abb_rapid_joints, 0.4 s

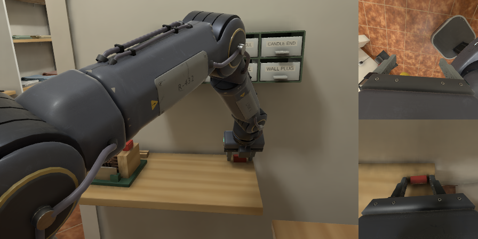R joints 31 64 -8 52 29 23 -58, 680 -527 18, 61 -3 -79, -6 -100 -1, 56. L joints -15 -2 -10 122 -25 59 146, 339 248 253, 9 2 -100, -77 -63 -8, 110. Torso joints 527. Camera -137 -355 395, 96 2 -29, 1 -100 -4
T_ROB_R: MoveAbsJ [31.4,64.3,-7.8,51.5,29.0,23.5,-57.9], vmax, fine, tool0;
T_ROB_R: g_MoveTo 56.0;
T_ROB_L: MoveAbsJ [-14.7,-2.0,-10.2,122.0,-25.4,58.9,145.8], vmax, fine, tool0;
T_ROB_L: g_MoveTo 110.0;
Set_torso [527.2];

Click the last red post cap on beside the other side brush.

T_ROB_R: MoveAbsJ [31.5,64.3,-7.8,51.7,29.0,23.1,-58.1], vmax, fine, tool0;
T_ROB_R: g_MoveTo 22.1;
